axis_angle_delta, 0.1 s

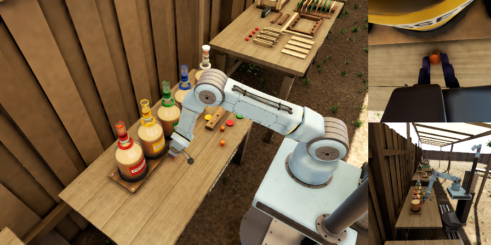R 615 127 35, 34 4 -94, 14 -99 1, 21. Base. Camera 146 667 1050, 39 -55 -74, -83 -56 -3

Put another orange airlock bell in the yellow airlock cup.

position: -0.1 0.1 1.8; rotation: 0.51 0.82 -0.27 0.1; gripper: 1.5
base: 0.0 0.0 0.0
